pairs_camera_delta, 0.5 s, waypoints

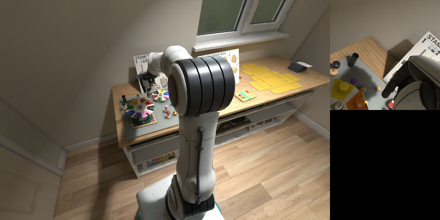R -123 -117 851, 0 70 71, -50 -62 60, 21, tips 22 37 176, 21 97 178, 9 62 105, -14 57 94, -30 55 85. Camera 688, 0 -69 -72

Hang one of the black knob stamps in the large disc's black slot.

position x=-130 y=+20 z=+7 rotation rx=+0.8 ry=+10.2 rz=+10.0 grip=+1 thumb thumb_x=+0 thumb_y=+0 thumb_z=+0 index index_x=+0 index_y=-1 index_z=+0 middle middle_x=+0 middle_y=+0 middle_z=+0 ring ring_x=+0 ring_y=+0 ring_z=+0 little little_x=+0 little_y=+0 little_z=+0
